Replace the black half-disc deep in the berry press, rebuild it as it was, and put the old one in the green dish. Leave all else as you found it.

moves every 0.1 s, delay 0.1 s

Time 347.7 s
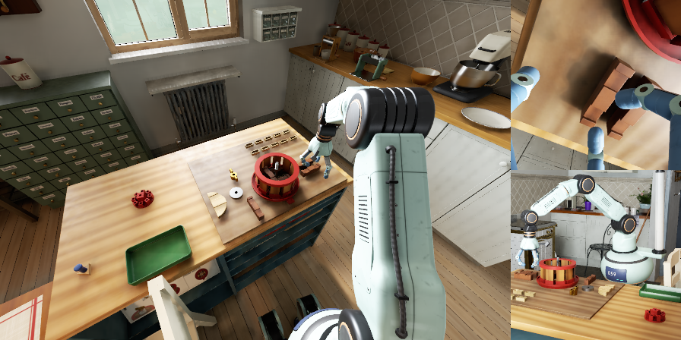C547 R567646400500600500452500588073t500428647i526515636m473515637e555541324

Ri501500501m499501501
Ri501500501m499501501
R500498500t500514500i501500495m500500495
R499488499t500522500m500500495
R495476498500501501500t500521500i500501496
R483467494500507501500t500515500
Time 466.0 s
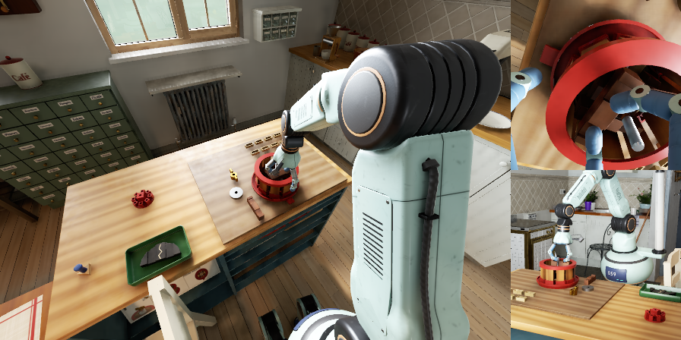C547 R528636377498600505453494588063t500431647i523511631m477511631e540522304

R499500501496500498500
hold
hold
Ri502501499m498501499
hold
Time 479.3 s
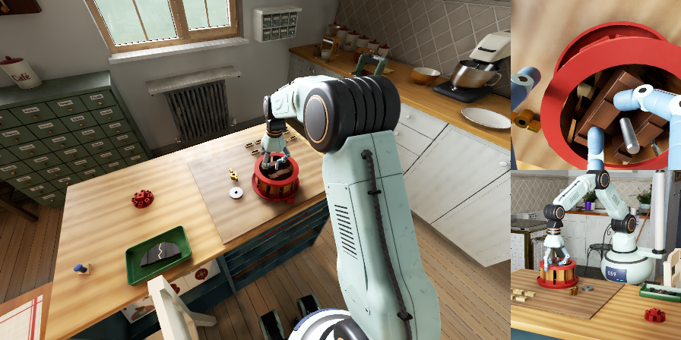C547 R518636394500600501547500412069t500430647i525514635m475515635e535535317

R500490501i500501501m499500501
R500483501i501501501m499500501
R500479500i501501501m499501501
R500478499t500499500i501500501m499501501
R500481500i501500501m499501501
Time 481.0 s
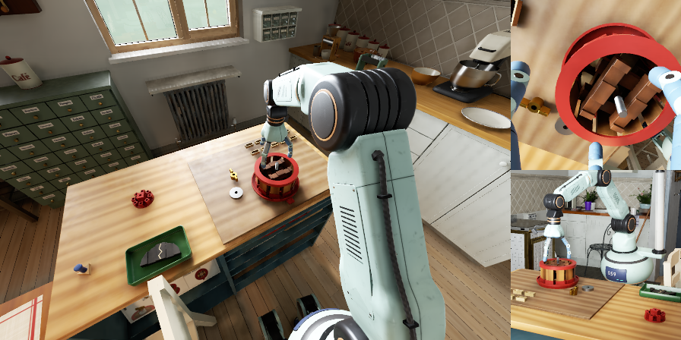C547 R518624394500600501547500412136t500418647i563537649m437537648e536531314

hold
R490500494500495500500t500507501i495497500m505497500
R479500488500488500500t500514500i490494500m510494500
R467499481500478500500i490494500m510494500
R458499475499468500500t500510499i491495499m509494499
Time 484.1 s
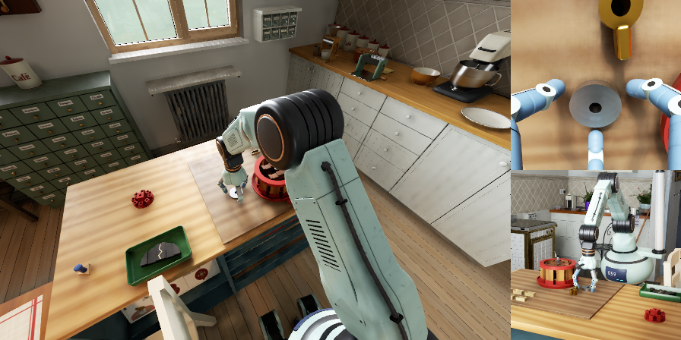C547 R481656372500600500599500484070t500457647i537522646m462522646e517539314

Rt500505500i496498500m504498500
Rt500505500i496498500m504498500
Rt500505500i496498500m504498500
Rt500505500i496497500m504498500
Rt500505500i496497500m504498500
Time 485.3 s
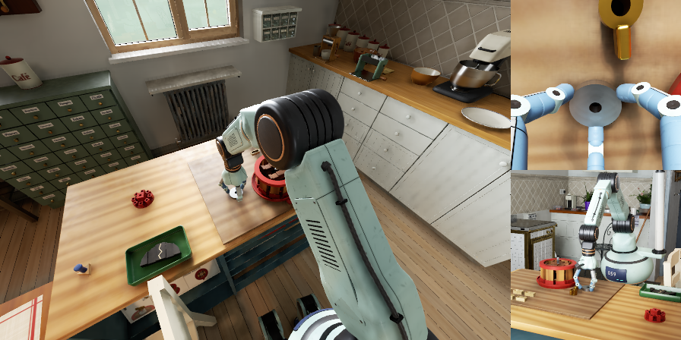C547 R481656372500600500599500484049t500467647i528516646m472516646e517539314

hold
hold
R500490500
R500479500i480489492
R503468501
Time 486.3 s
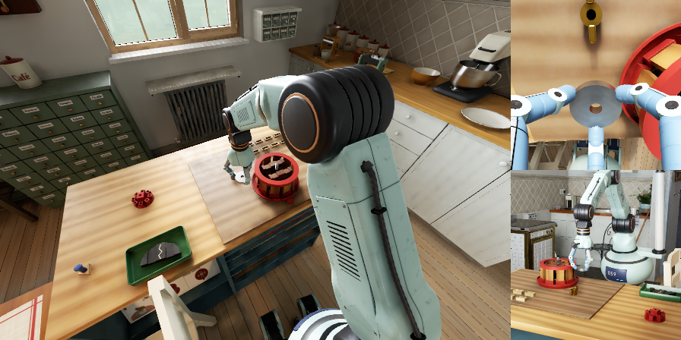C547 R493630376500600500600500501047t500468646i527515646m473516646e527527306

R548477517500465500500
R548480516500464500500
R545482515500469499500
R539484514500475499500
R529488511500483500500
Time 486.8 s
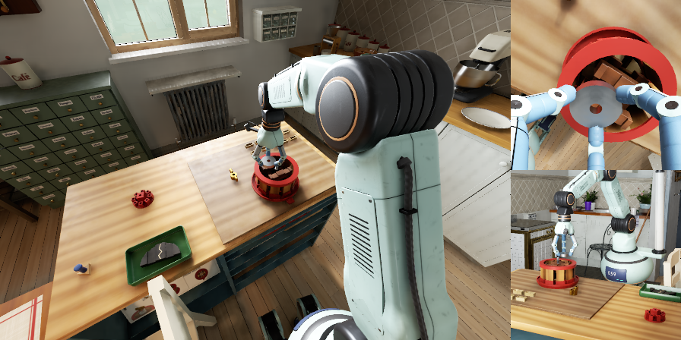C547 R518619384500600499582501557047t500468646i527516646m473516646e537524305

R519492507500491500500
R509496503
R502499501501499499500m520489492
R500500500
hold
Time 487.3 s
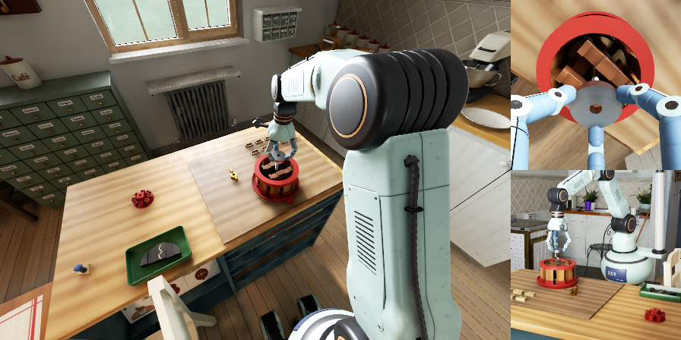C547 R523617386500600500577500564047t500468646i527516646m472516646e539524306

R500501500i479490491m521489491
R499507500
R499513499
R499514499
R500512499
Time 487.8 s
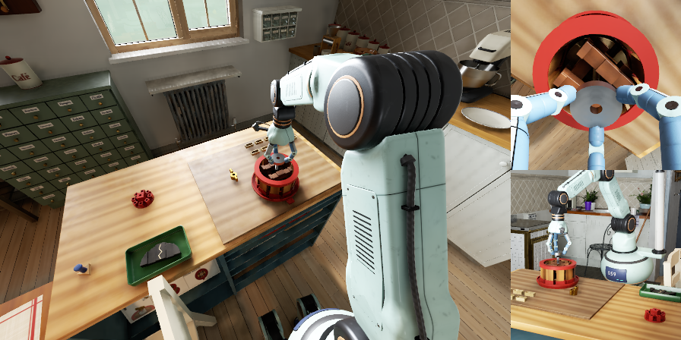C547 R523622386500600500577500564047t500469646i527516646m473517646e538525307

R500509500
R500506500
R500503500
hold
hold
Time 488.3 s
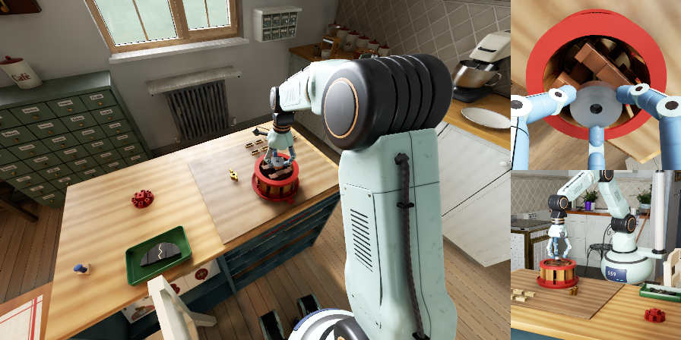C547 R523625386500600500577500564047t500469646i527516646m473517646e538526308

hold
R500507500
R500514500
R500514500
R500509500
R500504499
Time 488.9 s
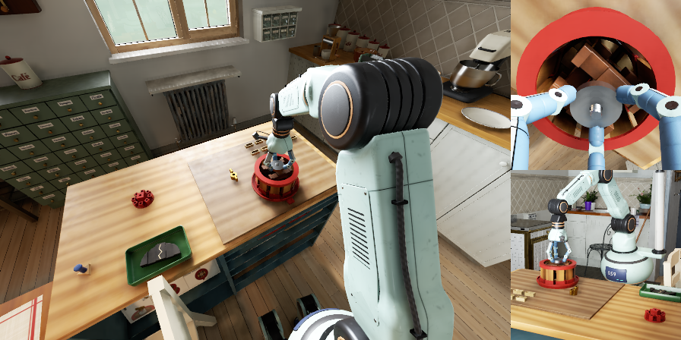C547 R523630386500600500577500564047t500469646i527516646m473517646e538527310

R500501499i478491491
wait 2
R500500500t500508498i489495497m511494497
Rt500499500i500499500m501500500
Rt500498500i502501500m498501500
Rt500496500i503502500m497502500
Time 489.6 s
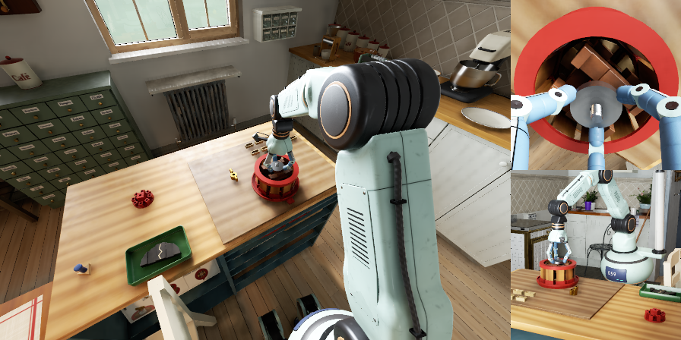C547 R523631386500600500577500564049t500468646i527517646m472517646e537527310

Rt500490500i509505500m491505500
Rt500488500i511506500m489506500
Rt500491500i509504500m492504500
hold
hold
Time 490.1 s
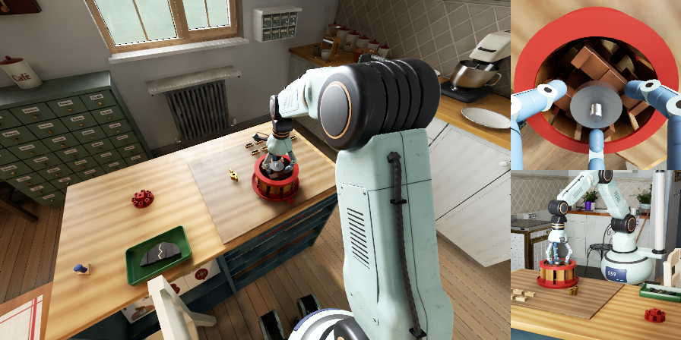C547 R523631386500600500577500564072t500456646i537522646m462523646e537527310

hold
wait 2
R500489500t500505500i496498500m504497500
R498477500
R490468502500498500500t500505500i496498500
R479467504499494500500t500505500i496497500m504498500
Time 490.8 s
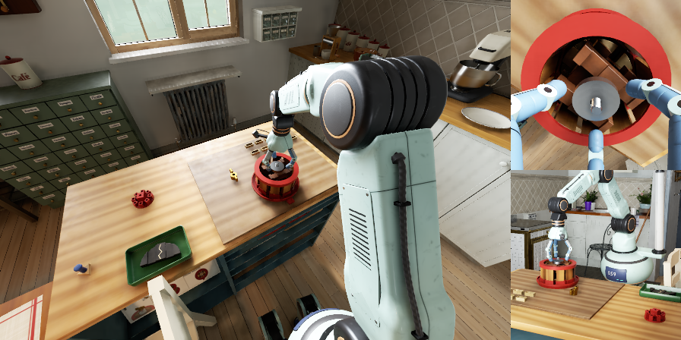C547 R522626386500600500577500564069t500458646i537521646m463521646e538526308

R462483508499483500500t500505500i496497500m504498500
R449504511500472500500i496497500m504498500
R442515512500464500500t500508499i490494498m510494498
R442516511500462501500t500501500i498499500m502499500
R444517510500464501500t500499500
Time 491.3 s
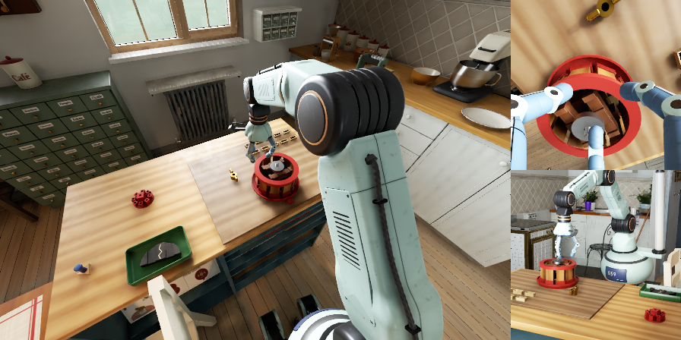C547 R501621390501600500546500589055t500465646i531517646m469518646e529532312

R447521510501469501500i503502501
R462532508501481501500
R479539505500493501500
R492535502
R498524500501500500500
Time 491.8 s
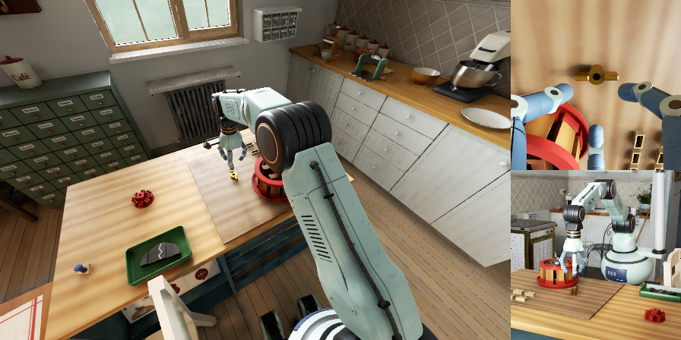C547 R477636395500600499503501600055t500464646i531517647m470518646e516548321

R500512499
hold
hold
hold
R501509500
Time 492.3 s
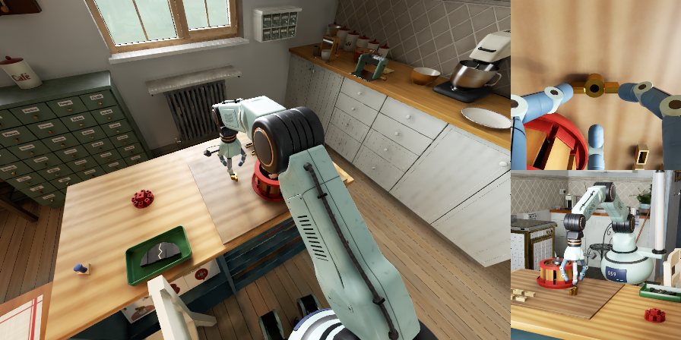C547 R477642395500600500503500600055t500464646i531517647m469518646e515550322

R501518499500499500500
R501523499
R501523499
R500518499
R500512500
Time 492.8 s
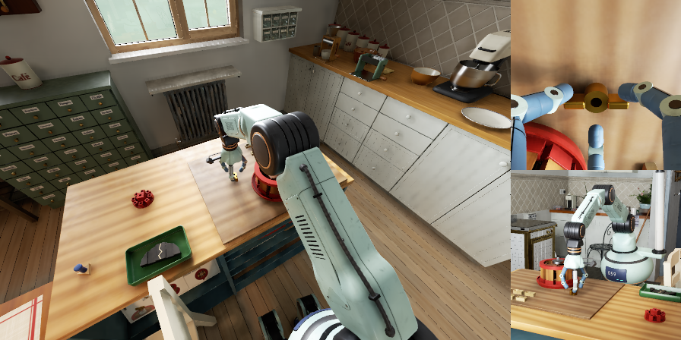C547 R477653394500600500502500600055t500464646i531517647m469518646e514553324

R500506500
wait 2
Rt500504500i496498500m504498500
hold
Rt500504500i496498500m504498500
Rt500504500i496498500m504498500
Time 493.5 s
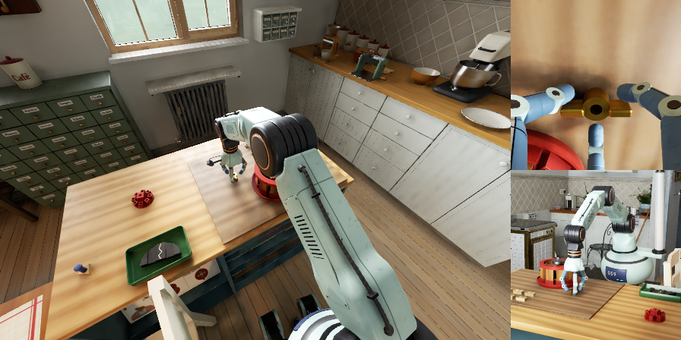C547 R477655394500600500502500600048t500468646i528516647m472516646e514555324

Rt500504500i496498500m504498500
Rt500504500i496498500m504498500
Rt500504500i496498500m504498500
Rt500504500i496497500m504497500
Rt500504500i496497500m504497500
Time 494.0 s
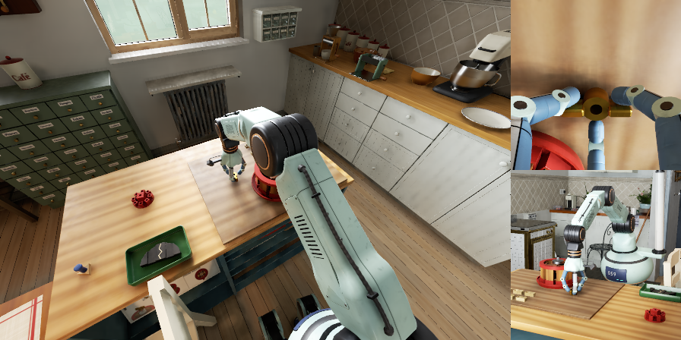C547 R477655394500600500502500600038t500473646i523514647m477514646e514555324

Rt500504500i496497500m504497500
Rt500504500i495498500m504498500
Rt500499500i495498500m504498500
Ri495498500m500501500
Ri494497499
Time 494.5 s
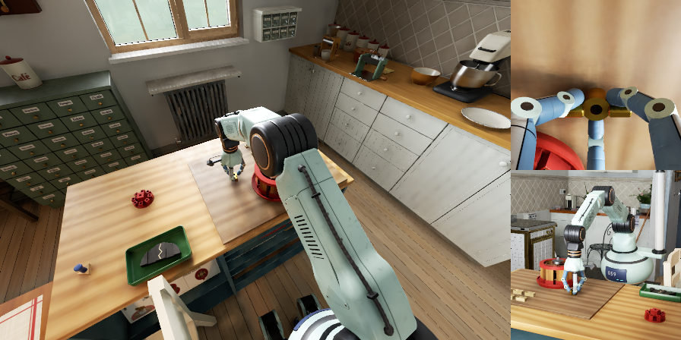C547 R477655394500600500502500600029t500476647i519510647m481511647e514555324

Rt500501500i497499499m502499499
Rt500511496i485493492m515491493
Rt500520491i475486483m526484484
Rt500526486i468483475m533481476
Rt500519491i476487484m526485483
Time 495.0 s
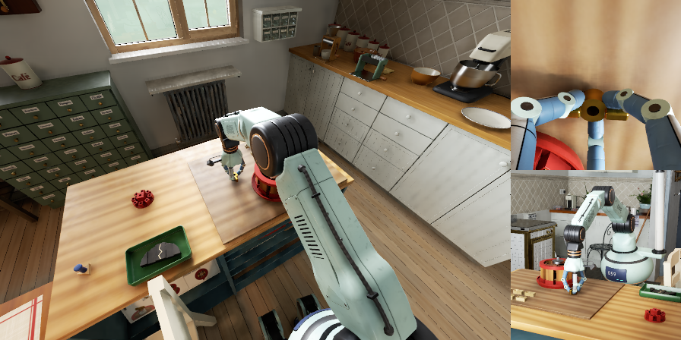C547 R477655394500600500502500600022t500479645i514507645m483510646e514555324

Rt500517492i480489487m523487486
hold
hold
R500489500
R501477500
R505463499
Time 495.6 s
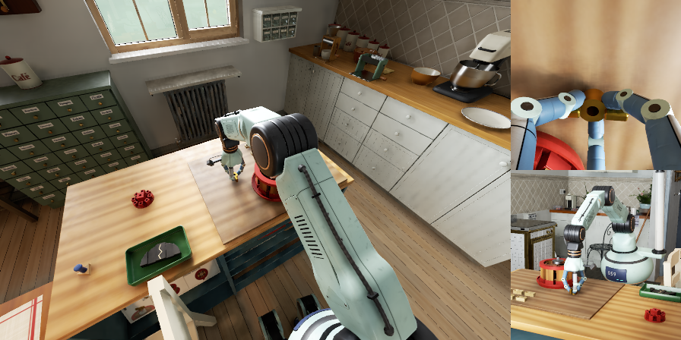C547 R477652394500600500502500600022t500479645i514507645m483510646e515553323

R511453498500502500500t500518491i478488486m525486484
R525451496499513500500t500520490i475487484m527484482
R538456493499525500500t500523488i473485481m530482479
R544467492500535500500t500524487i471485479m531482477
R545477492500542500500
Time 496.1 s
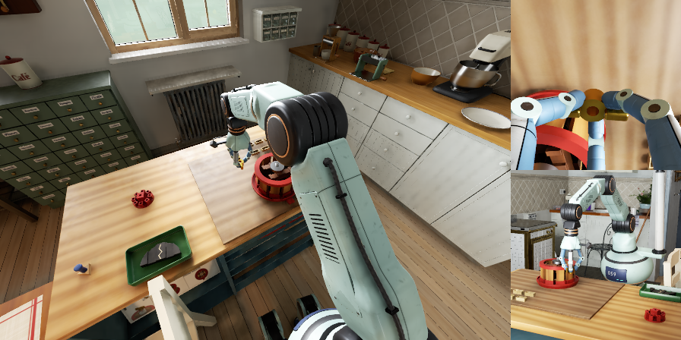C547 R490629392500600500528500596022t500479645i514507645m483510646e525536315

R544482492499545500500
R543484492499544499500
R544484492499542499500
R542485492500537499500
R534487494500527499500
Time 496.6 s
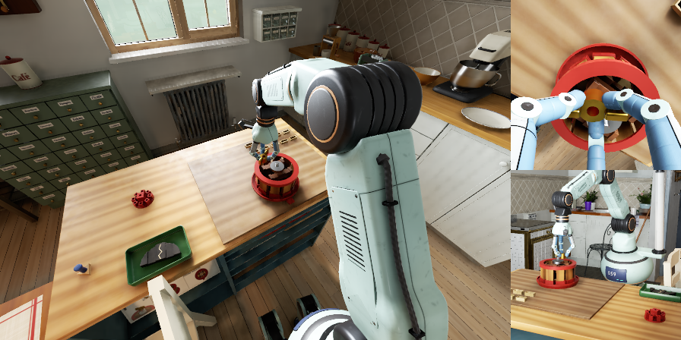C547 R514619387499600500589501546022t500479645i514508645m483510646e536525307

R524491496500516500500
R512495498500507500500
hold
hold
hold
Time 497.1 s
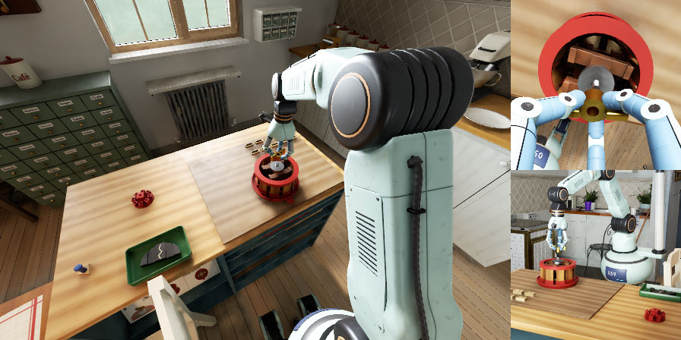C547 R523616386500600500597500525022t500479645i514508645m483510646e539523305

R501507502
R501514503i472484480m531481477
R501515502
R500512500
R500509500
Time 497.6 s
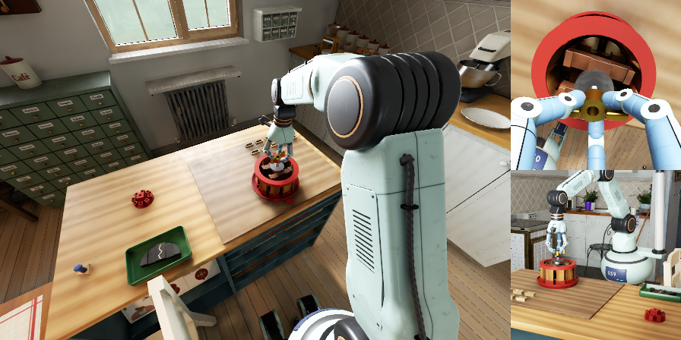C547 R523621387500600500597500526022t500479645i514507645m483510646e538525307

R500506500
R500503500
hold
hold
R500502500
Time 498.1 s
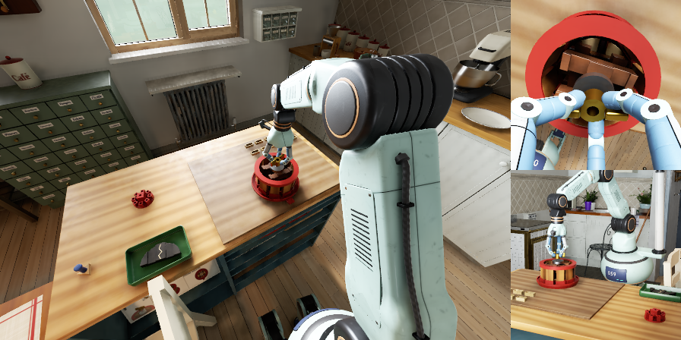C547 R523624387500600500597500526022t500479645i514507645m483510646e538526308

R500504500
R500503500
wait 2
R500501500t500512494i485491491m517489490
Rt500499500i499500500m501500500
Rt500498500i502501500m498501500
Rt500496500i503502500m497502500
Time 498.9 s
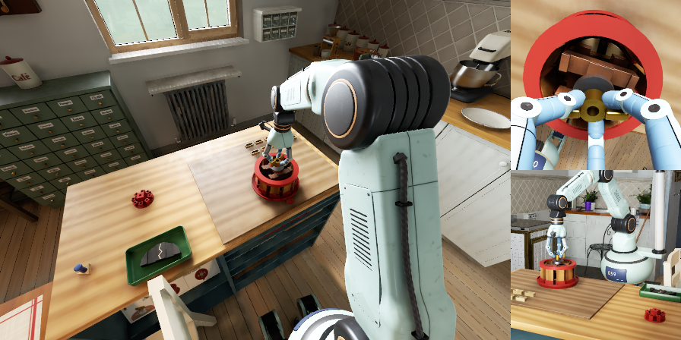C547 R523625387500600500597500526023t500478645i515507646m482510646e538526309

Rt500490501i513508500m490506500
Rt500474500i526516499m478513499
Rt500477501i523514500m480511500
Rt500487500i514509500m487507500
Rt500499500m496502500
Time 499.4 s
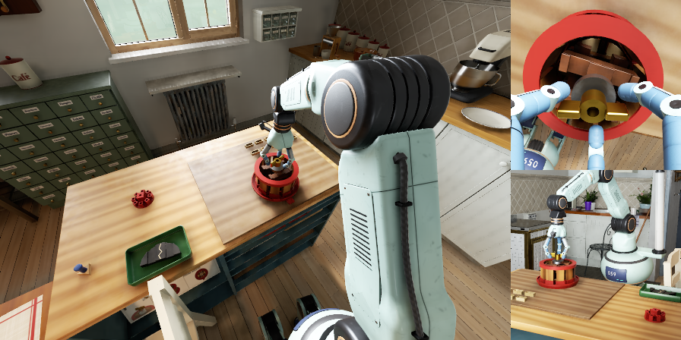C547 R523625387500600500597500526072t500454646i538521646m463522646e538526309

hold
hold
hold
R493497498
R485494497
R479494500
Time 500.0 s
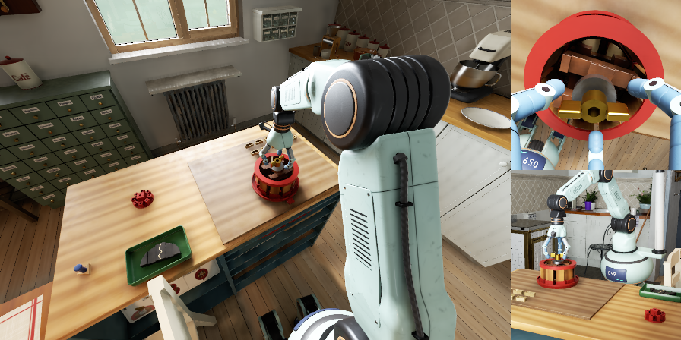C547 R522625386500600500597500526074t500455646i539523646m461523646e538526308

R478496504499500500500
R478498508
R479499511
R484500516
R491501522m502498500
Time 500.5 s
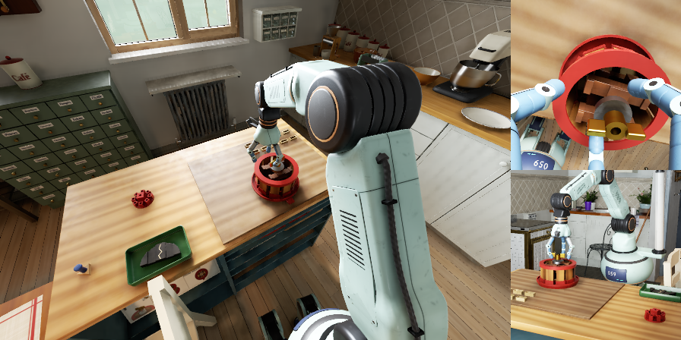C547 R510623389500600499597500526076t500455646i539523646m459524646e533529311

R501501524m503498500
R509501522m504499500
R517500516m505500500
R521500508m505501500
R523501500
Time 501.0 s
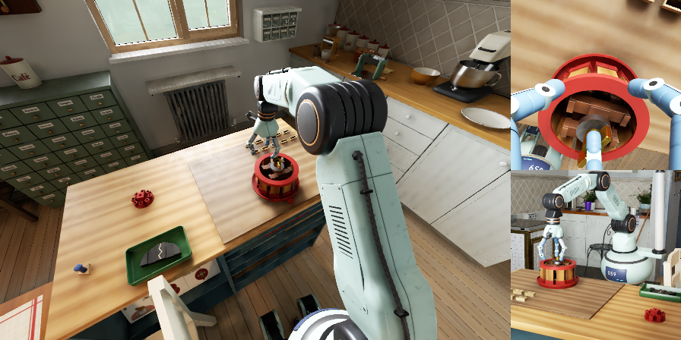C547 R512623400500600499597500525074t500455646i539523646m460520646e533537319

R522501491m502504500
R516501483m499505500
R509500478m497504501
R499500477m496503501
R491500479m495502501
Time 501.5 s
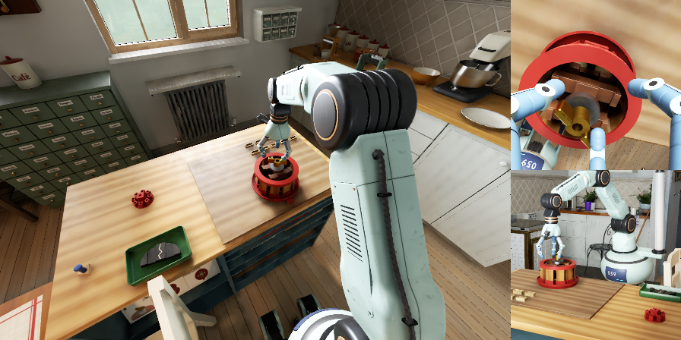C547 R521623394500600499597500526072t500455646i539523646m466523646e537531314

R484500484m495501500
R479500491m495500500
R477501500m496498500
R478500509m498496500
R484500517m499495500
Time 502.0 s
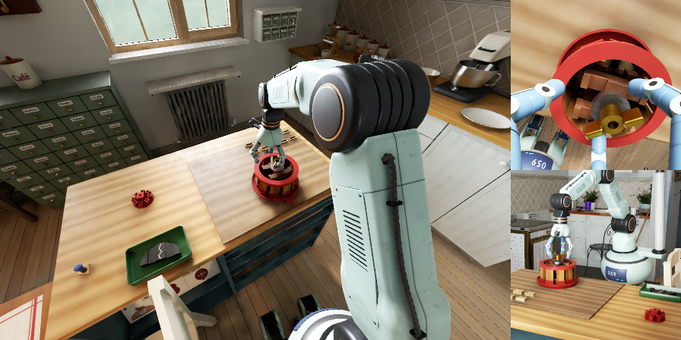C547 R513623388500600499597500526077t500455646i539523646m459528647e534528310

R491501522m502494499
R500501523
R509500522m505496499
R517500516m506498500
R522501509m506499500
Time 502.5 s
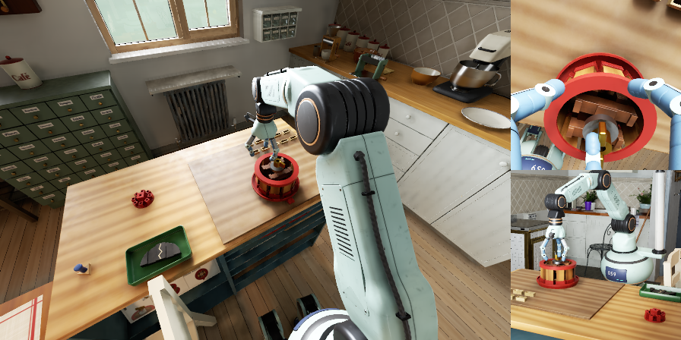C547 R511623399500600499597500525075t500455646i539523646m457519646e533537319

R523501499
R521501491m502503501
R516500483m500505501
R509500478m498507501
R500501477m497506501
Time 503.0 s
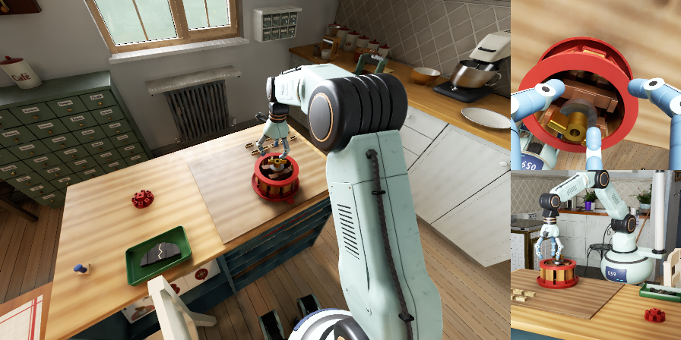C547 R521623395500600499597500526070t500455646i539523646m466519646e537531314

R491501479m495505501
R483500484m495503500
R478499491m495501500
R477500500
R478500509m498497500
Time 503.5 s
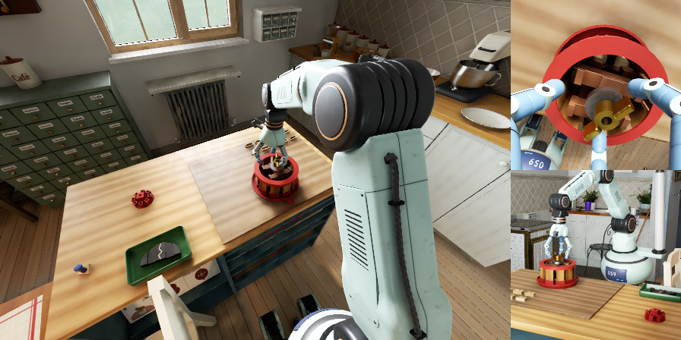C547 R514623387500600500597500526077t500455646i539523646m460528647e534528310

R484501517m500496500
R491501522m502494500
R501500524m503494499
R509500522m505495499
R517501516m506497499
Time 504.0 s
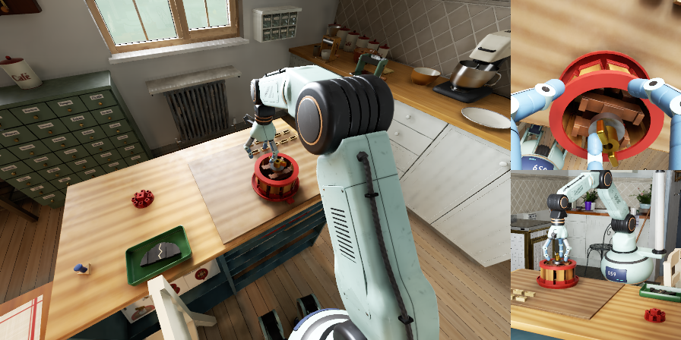C547 R509624397500600499597500525077t500455646i539523646m456521647e532536318

R522501509m506499500
R524501500
R522501491m502503501
R516500483m500505501
R508500478m498507501
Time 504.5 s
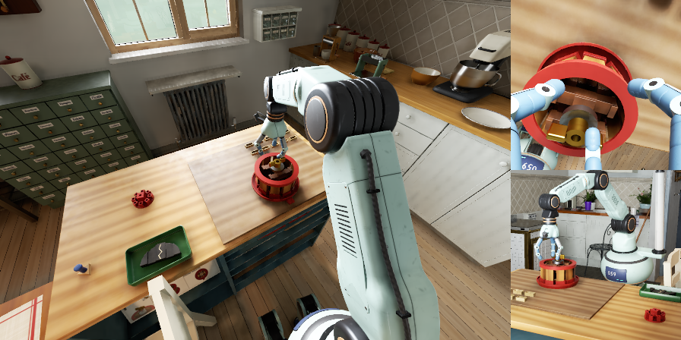C547 R520624398500600499597500525070t500455646i539523646m465517646e537533316

R499500477m497506501
R491500479m495505501
R483500484m495502500
R478500491m495501500
R477501500
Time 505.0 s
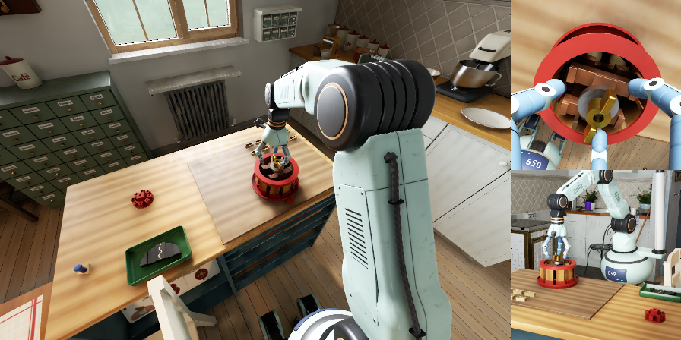C547 R516624388500600500597500526075t500455646i539523646m462527647e535527310

R479501509m498497500
R484501517m500495500
R491500522m502494500
R501500523m503494500
R509500522m505495499
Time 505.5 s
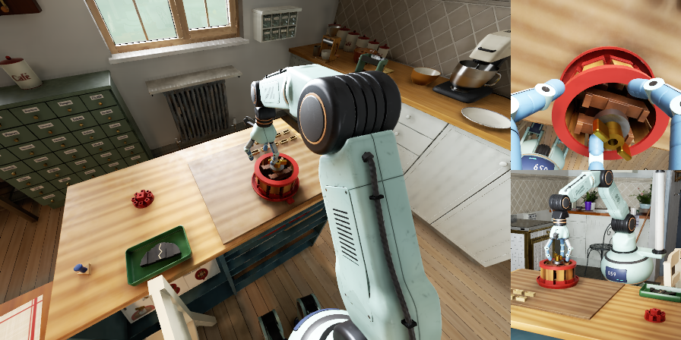C547 R508624394500600499597500526078t500455646i539523646m456525647e532533315

R517500516m506497499
R522501509m506499499
R523501499m504501500
R521501491m502503501
R516501484m500505501
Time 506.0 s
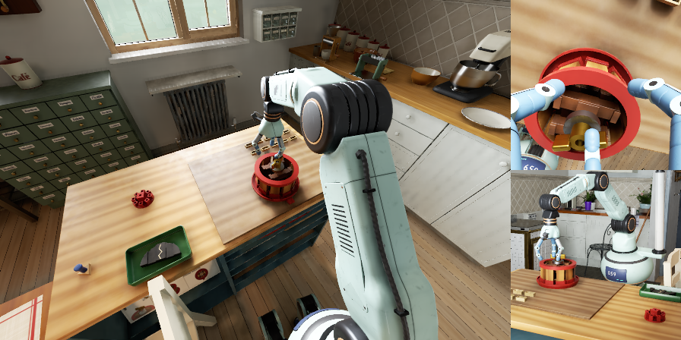C547 R517624400500600499597501525071t500455646i539523646m463516645e535536319

R509501478m498507501
R499500477m496506501
R491500479m495505501
R483500484m494503501
R479500491
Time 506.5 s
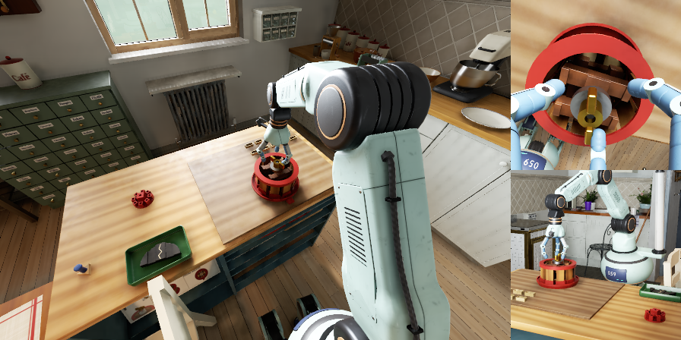C547 R520624390500600500597500526073t500455646i539523646m464525647e537528311

R480500498
R483500503m498497500
R488500506m500496499
R492500507m501494499
R496500505m503493499
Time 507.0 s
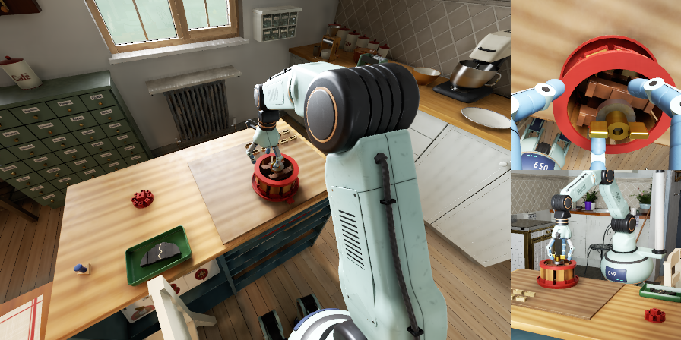C547 R511624388500600499597500526078t500455646i539523646m457528647e533529311

R498500502m506492499
Rm507492499
Rm509492499
Rm510493499
Rm510493499
